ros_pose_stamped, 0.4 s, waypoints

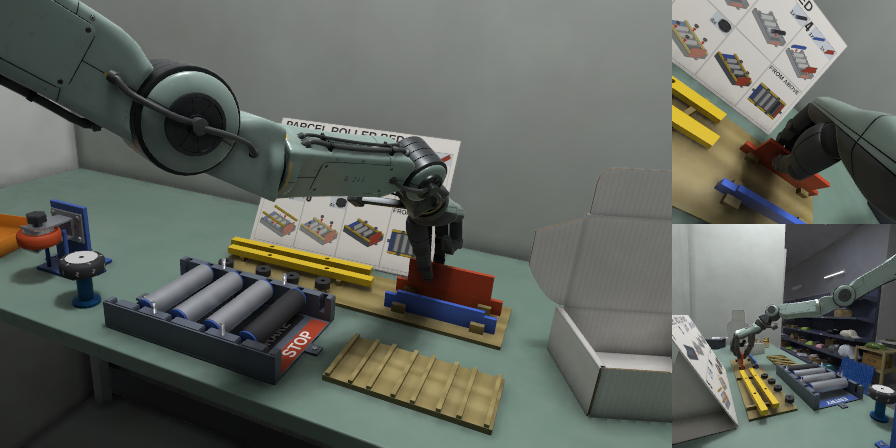R 847 -255 888, 15 -9 -98, 98 11 14, 5, tips 19 42 149, 31 65 151, 9 67 150, -13 48 80. Camera 15 -529 1283, 82 46 -35, 51 -86 6
pose: {position: {x: 0.8466, y: -0.2547, z: 0.8878}, orientation: {x: 0.668, y: 0.739, z: 0.017, w: 0.088}}
gripper: {position: 0.0052}
thumb: {thumb_x: 0.0195, thumb_y: 0.0416, thumb_z: 0.1490}
index: {index_x: 0.0308, index_y: 0.0652, index_z: 0.1506}
middle: {middle_x: 0.0086, middle_y: 0.0666, middle_z: 0.1501}
ring: {ring_x: -0.0133, ring_y: 0.0483, ring_z: 0.0803}

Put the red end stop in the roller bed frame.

pose: {position: {x: 0.8458, y: -0.2542, z: 0.8988}, orientation: {x: 0.668, y: 0.739, z: 0.017, w: 0.088}}
gripper: {position: 0.0000}
thumb: {thumb_x: 0.0225, thumb_y: 0.0681, thumb_z: 0.1388}
index: {index_x: 0.0286, index_y: 0.0548, index_z: 0.1453}
middle: {middle_x: 0.0071, middle_y: 0.0537, middle_z: 0.1441}
ring: {ring_x: -0.0133, ring_y: 0.0484, ring_z: 0.0742}
